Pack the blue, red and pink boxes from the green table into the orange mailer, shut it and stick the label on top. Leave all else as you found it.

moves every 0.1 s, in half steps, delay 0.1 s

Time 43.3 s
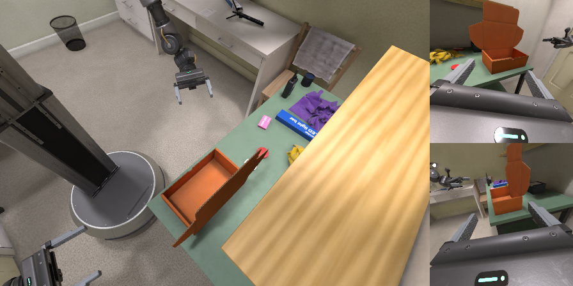C560 R429641254582507556557491418110e339576219 L488639378525507403404512476110e438571452

hold
B496500500
B484500500
B469500500
B455500500
B447500499
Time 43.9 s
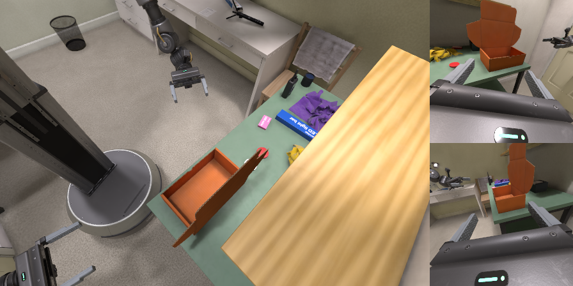C560 R423642257582507557557492418110e333576222 L481640381525507403404511476110e432571455

B442500499
B442500499
B449500500
B458500500
B473500500
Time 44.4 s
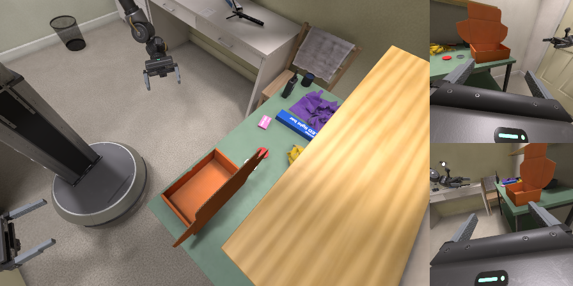C560 R395641272582507556557491418110e306576235 L454639395525507403404512476110e407571469

B488500500
B498500506
B501500516
B501500530
L496500505 B500500542
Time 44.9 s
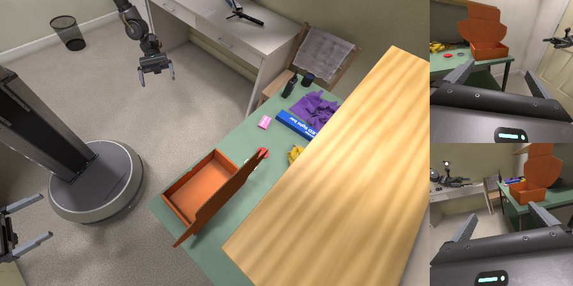C560 R394642275581507559559491420110e303576238 L449639400527507404404512474110e398571474

R496496505 B500500553
L496500505 B500500562
R504500501 B500500569
B500500573
B500500576
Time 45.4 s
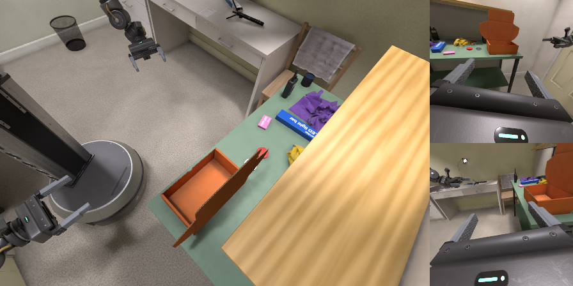C560 R412641292566507575575491435110e329576236 L438639427548507412412512453110e374570486

B500500579
B500500577
B500500572
B500500565
B500500558
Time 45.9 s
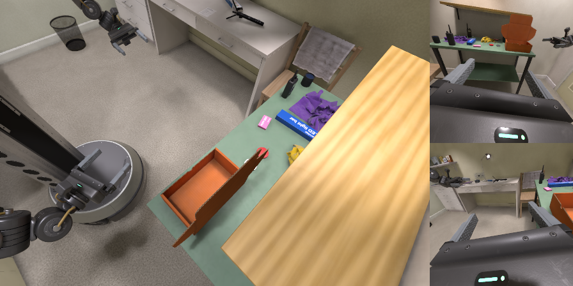C560 R428641319542507590590491458110e364576241 L415639456570507429429512431110e338570494

B500500550
R498500499 B500500538
L501498498 B500500527
B500500513
R501500496 L504500498 B504500501
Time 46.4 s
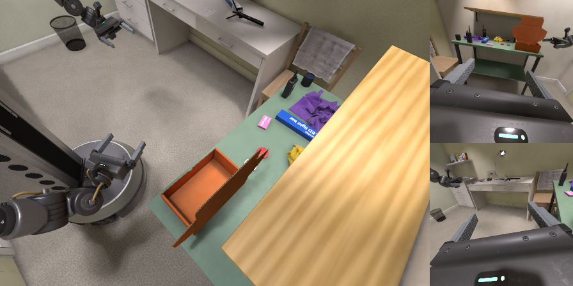C560 R433641335528507596596491472110e384576250 L401639468580507440440512421110e316570494

B513500489
R501502498 B525500479
L507502500 B538499469
R507504500 B549498461
L508502499 B557498455
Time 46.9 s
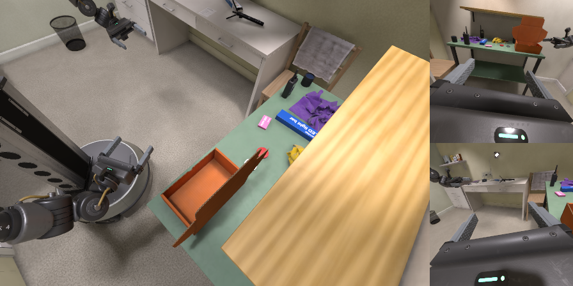C560 R443641329535507593593491466110e388576249 L420639464576507435435512425110e332571496

B561498453
B564497450
B563497450
B561497453
B554498459
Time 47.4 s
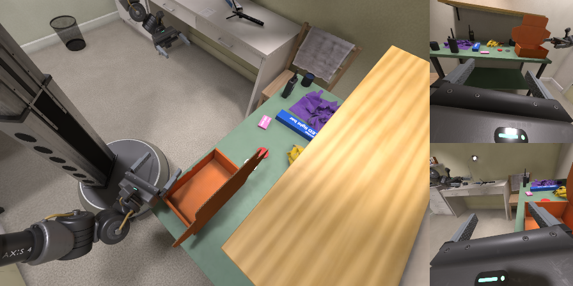C560 R468641312551507586586491449110e399575243 L470639449563507422422512438110e388571497

B546498465
B536499473
B523499483
L492498504 B510500492
R495496504 B501500493
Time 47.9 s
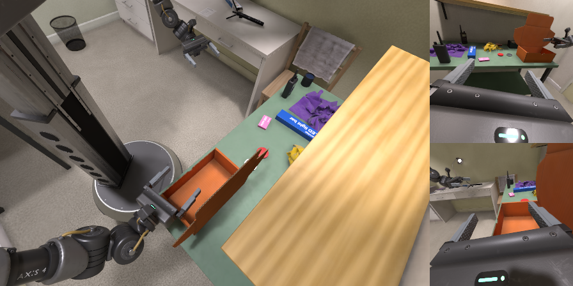C560 R482642300560507580580491441110e407575238 L498639436554507416416511447110e426571492

R495496504 B499500485
B500500472
R502502497 L504500495 B500500461
R504504495 L506500495 B500500451
B500500442
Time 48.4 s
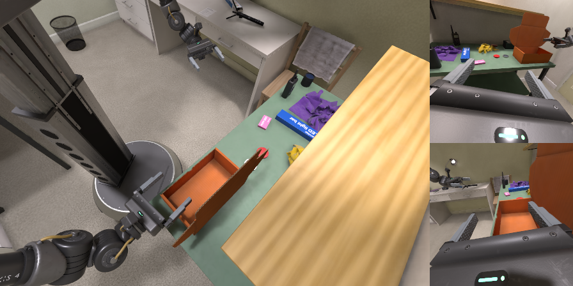C560 R475641293567507574574491434110e398576237 L503639427547507412412512454110e435571489

R496498499 L498498499 B500500434
B500500430
B500500425
B500500422
L501500498 B500500421
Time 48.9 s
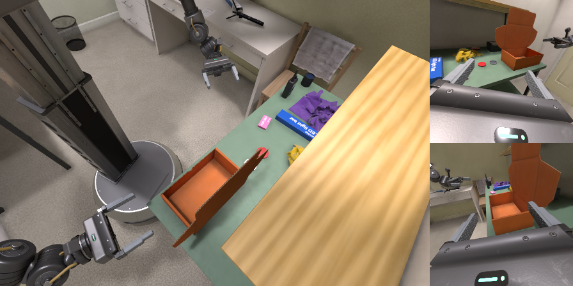C560 R454641273584507554555491417110e366575240 L516639396522507403403512479110e465571474

R498500499 B500500421
B500500426
B500500430
B500500437
R502500501 B500500443
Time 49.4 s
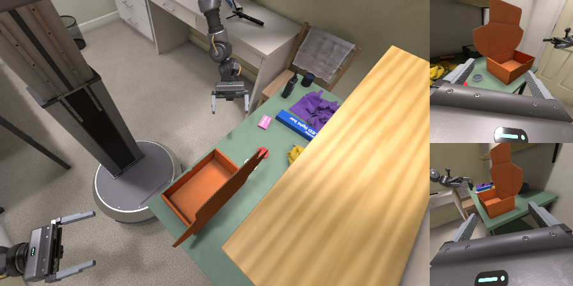C560 R426641260595507529530491405110e332575252 L519639360495507400401512506110e492571449

R502500501 B500500453
R502500501 L500500503 B500500464
B500499476
B500499486
R504500501 L500500503
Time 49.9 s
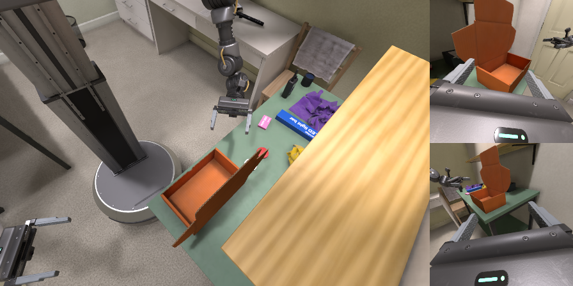C560 R411641256599507515516491402110e315575263 L517639342480507402403512520110e505571432

L500500503
hold
hold
hold
R510490500500500503460 L512496504502496501460 B500500500
R522480501502502507460 L527492510506490502460
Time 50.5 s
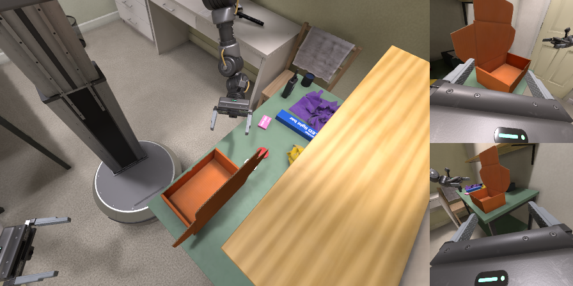C560 R411642256599507515516491402110e314576264 L518639342480507402403512521110e505570431

R540462499502502514460 L550484519512482507460
R553446502503502520500 L568476525516476509467
R563432501504504522460 L581474532519472511500
R569426503504504522465 L587472534520470510500
R569426503502504524500 L589472535520468510500
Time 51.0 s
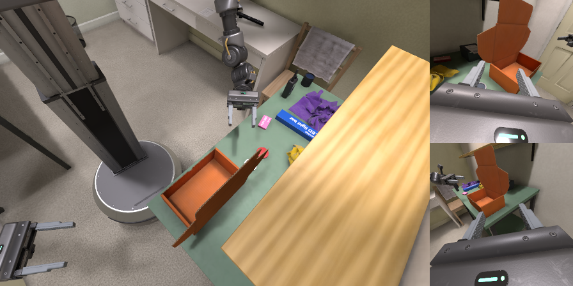C560 R422631256597518513514495401066e311568256 L531635347495517402400505506069e508563439

R569422503504504525500 L590470536520468510500
R567424507504504525500 L590472536522468511500
R564422507502506524500 L590472536522468511500
R563422509500506524500 L587472536522468511500
R563420511500506524500 L586470538520468510500
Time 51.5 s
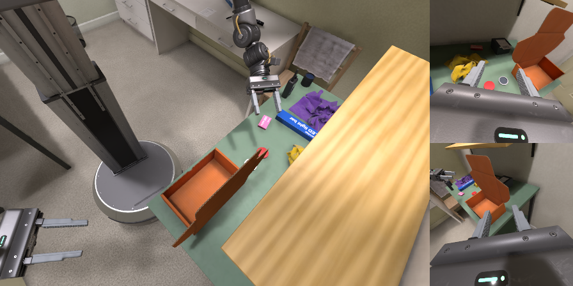C560 R439612257592538510511501401045e316561245 L553628356519535408402497479069e513550446

R562418513500508524500 L588470539520468510500
R561420515498510523500 L589472538522468511500
R558424515497508520500 L588472539522470511500
R553430516497508518500 L586470538522470511500
R539446511498506513500 L585472540522468511500
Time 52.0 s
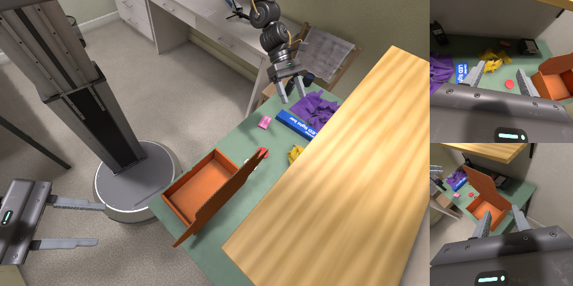C560 R454592261583555504504501400045e336555234 L575620365538553424412495452069e522534448

R524464508497506510500 L584470541521468508500
R510484503 L579470540521470508500
R502494501 L570470536519472509500
L554476527514478508500
L536484519509486504500
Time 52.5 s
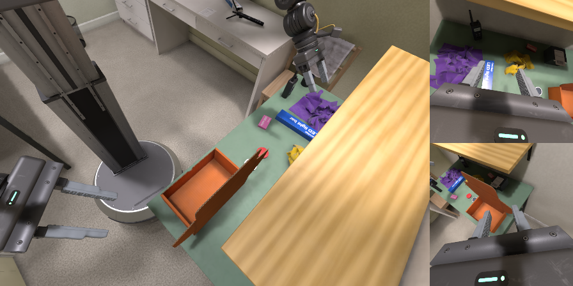C560 R460584263579562499499499400045e350548229 L596613375550569447428498430069e529522445

L517494510506494502500
hold
hold
hold
hold
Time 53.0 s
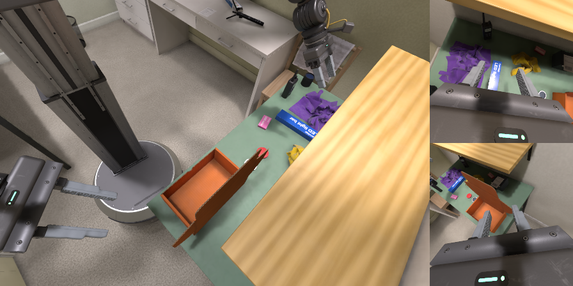C560 R460584263579562499500499400045e350548229 L601612378551572453433500426069e530520443

hold
hold
R500506500 L500506500
R500516500e500510497 L500516500e499518502
R500528500e501522496 L497528500e499530502
R500538500e500536497 L497538500e499540502
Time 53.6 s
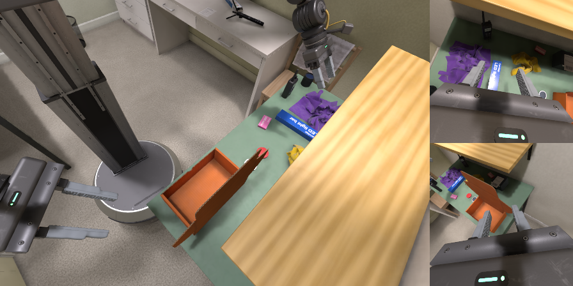C560 R460585263579561499500499400045e350549229 L601613378551572453433500426069e530522443

R500548500e498546503 L501546498e497550500
R500552500e496550505 L501550498e497554500
R499548502e499546502 L500546500e498548499
R500542500e500544500 L500542500e500542500
R498540499e500542500 L500542500e500542500
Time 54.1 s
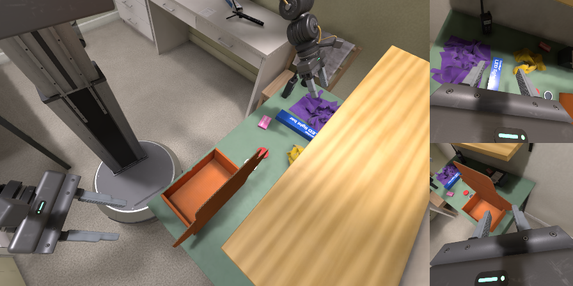C560 R460597263579562499500500400045e350559229 L600624378551572453433500426069e529534444

R498544499e499544502 L500544500e500544500
R500542500e500542500 L500542500e500542500
R500540500e501540498 L500540500e500540500
R500542500e500542500 L500542500e500542500
R499542502e500542500 L500542500e500542500
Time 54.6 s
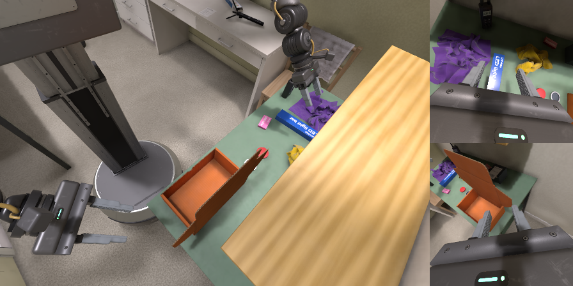C560 R460607263579561499500499400045e350570229 L600635378551572453433500426069e530544444

R500540500e500542500 L500538500e500540500
R500540500e500542500 L500540500e499542502
R500540500e500542500 L499540502e500540500
R500542500e500542500 L499542502e500542500
R500540500e501540498 L500540500e500540500
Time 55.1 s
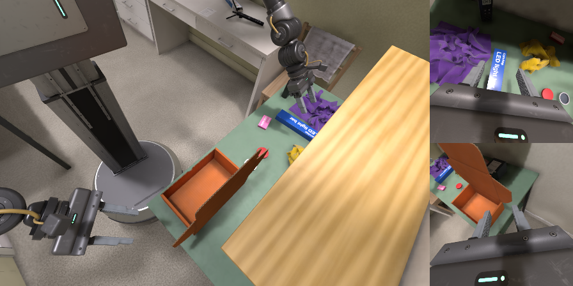C560 R460618263579562499500499400045e350581229 L600646378551572453433500426069e529555444

R500542500e501542498 L500542500e500544500
R500542500e500544500 L500542500e500542500
R500542500e500542500 L500542500e500542500
R497540500e498540499 L500540500e500540500
R498534499e502536497 L500534500e503532500
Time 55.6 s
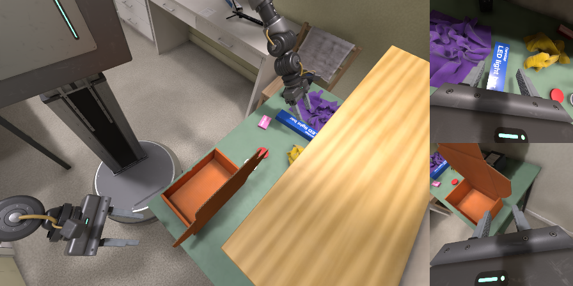C560 R460628263579562499500500400045e350591229 L600656378551572453433500426069e529566444

R500524500e505528494 L498524499e504520501
R500512500e504514495 L500512500e503510500
Re501504498
hold
hold
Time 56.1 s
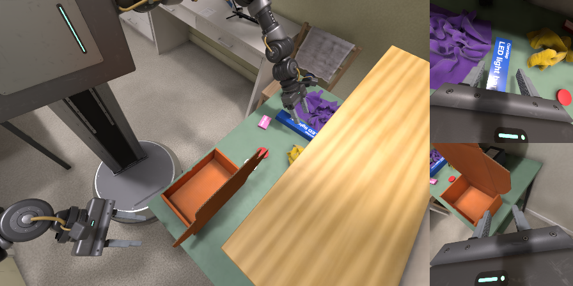C560 R460634263579561499500499400045e350597228 L601661378551572453433500426069e530570444

R500502500
hold
L498502499
L500508497500498500500
L502516497
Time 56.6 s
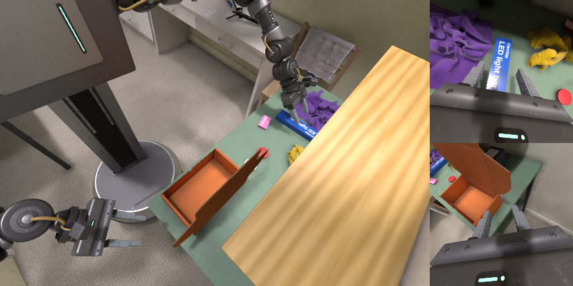C560 R460634263579562499500499400045e350597228 L600661378551572453433500426069e530570444

L505526496
L508534496500498500500
L506542495
L508542493
L506540492
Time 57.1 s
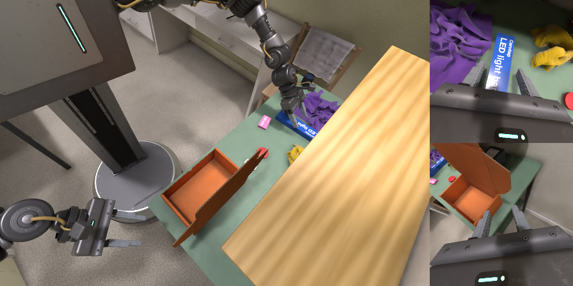C560 R460634263579562499500499400045e350597228 L602668377552572454434500425069e528580442

L508534493
L505524496
L502514497
hold
L500500500
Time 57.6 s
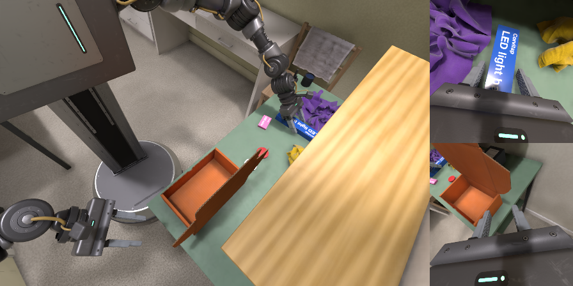C560 R460634263579562499500499400045e350597228 L603676375552572454434500425069e527589439

L502500501500500500476
hold
L500500500
hold
hold
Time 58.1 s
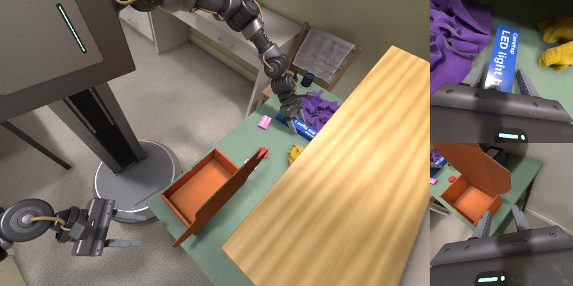C560 R460634263579562499500499400045e350597228 L603676375552572454434500425069e527589439

hold
hold
hold
hold
L500500500500500500495
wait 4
L500492500
L498480499500502500500
L492458494500508500500
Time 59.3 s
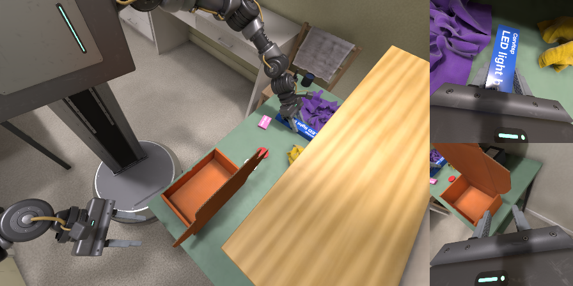C560 R460634263579562499500499400045e350597228 L603676375552572454434500425049e527589439

L484440488500514500500
L471428479500524500500
L455426470500534503500
L441440462502540504500
L429454458504540505500
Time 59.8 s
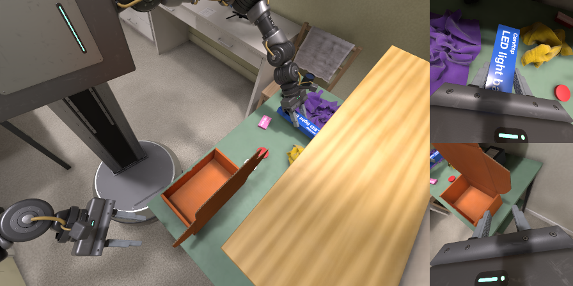C560 R460634263579561499500499400045e350597228 L598662372544572447423500436049e530573442

L416474459504540505500
L409482459504540505500
L401488460504542505500
L397488462504542505500
L390490464502540507500
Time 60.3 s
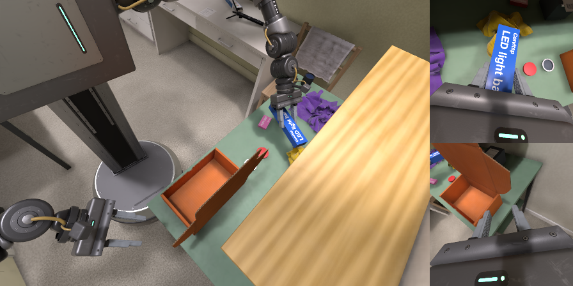C560 R460634263579562499500499400045e350597228 L577655361521576438406498466049e533560441

L387490465502540507500
L384488462501540506500
L385484461499540504500
L387480455498540503500
L391478446496540502500
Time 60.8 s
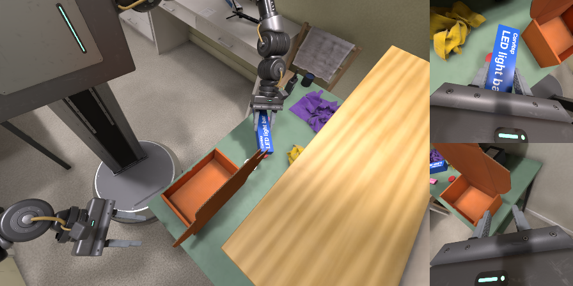C560 R460634263579562499500499400045e350597228 L549652352496577437400495500049e534557441

L397480435496538502500
L405482426494534501500
L411484418493534500500
L416486414493534500500
L421490411496532499500
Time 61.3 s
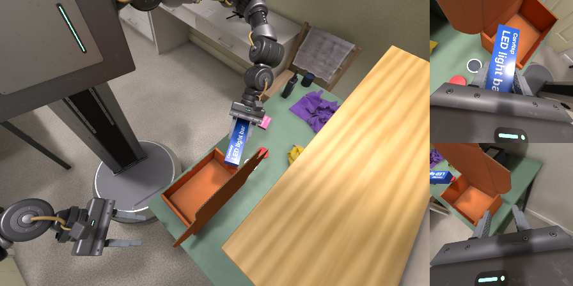C560 R460634263579562499500499400045e350597228 L524647336475575438405495531049e532578438

L423494409496532499500
L425500409495532496500
L427508407495532496500
L431520411497530498500
L442528420496528499500
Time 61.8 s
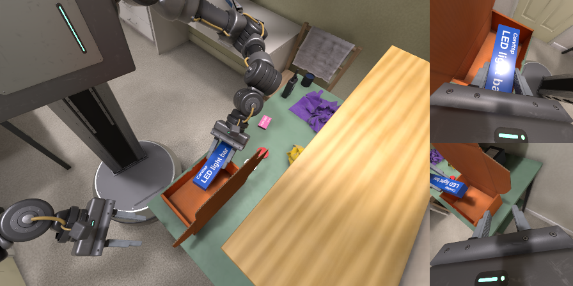C560 R460634263579562499500499400045e350597228 L504647313460573444418498557049e533600412

L456528441497522500500
L473522463498516499500
L487512483498508499500
hold
hold
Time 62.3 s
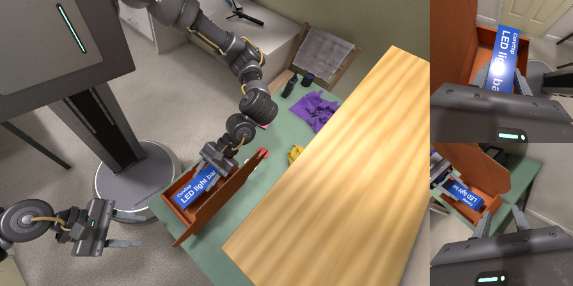C560 R460634263579562499500499400045e350597228 L495653300451572451429500570049e531608394

hold
hold
L500510500
L500526500
L500550500
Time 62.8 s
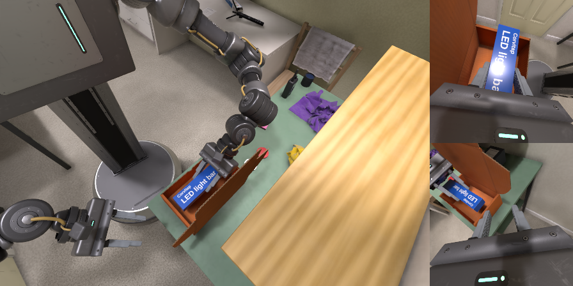C560 R460634263579561499500500400045e350597228 L495654300451572451429500570049e531608394

L500568500
L501576498
L503574500
L500558500
L500540500
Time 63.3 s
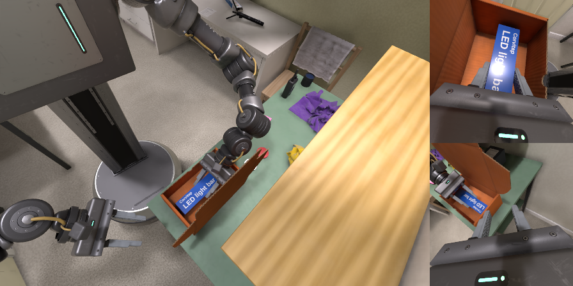C560 R460634263579562499500499400045e350597228 L495671299451572451429500570049e526614394

L500522500
L500512500500500500514
hold
hold
hold
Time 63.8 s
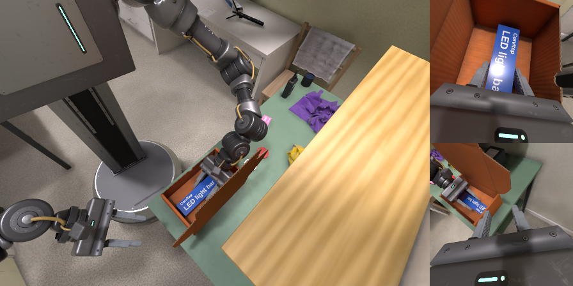C560 R460634263579561499500499400045e350597228 L495675299451572451429500570060e524616394

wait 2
L500490500
L500476500e503498500
L500448500
L502428501
L510418507500496500500
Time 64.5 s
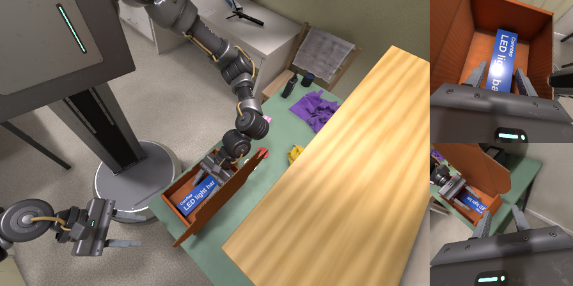C560 R460634263579562499500500400045e350597228 L495671299451572451429500570063e525615394

L515422516500490500525
L530442530500480500500
L542460541502470501500
L551476549500464503500
L554482554499462502500
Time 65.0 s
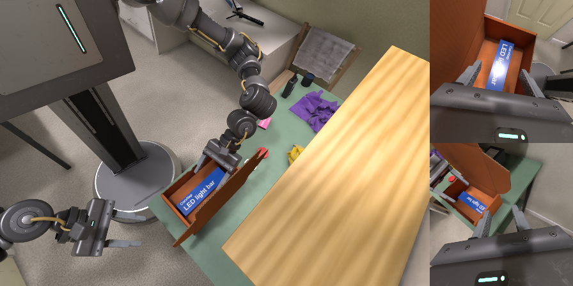C560 R460634263579561499500500400045e350597228 L501654304458572445420500561088e530607403

L556488556500462500500
L556488553502462501500
L556492553502462501500
L556496553502462501500
L554500554502462501500e487458569
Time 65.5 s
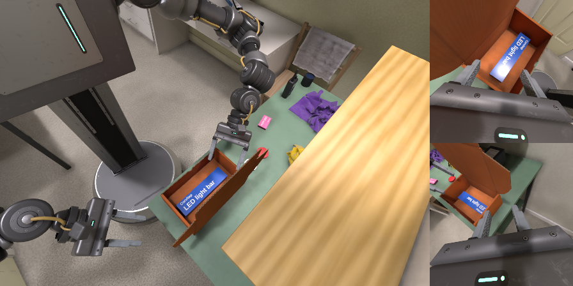C560 R460634263579561499500500400045e350597228 L515651318477572435405499531088e530597425

L555504557502460501500
L553510556503460500500
L552514555503462500500
L552518555503462500500
L552520558503462500500
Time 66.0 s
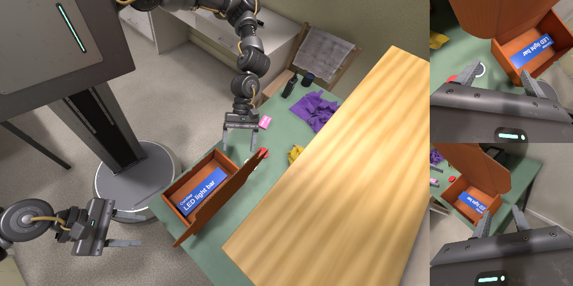C560 R460634263579561499500500400045e350597228 L528652332500574432400498498088e527586440

L549522558503460500500
L548522560503460500500
L549524562503460500500
L549524562503462500500
L548524567503462500500
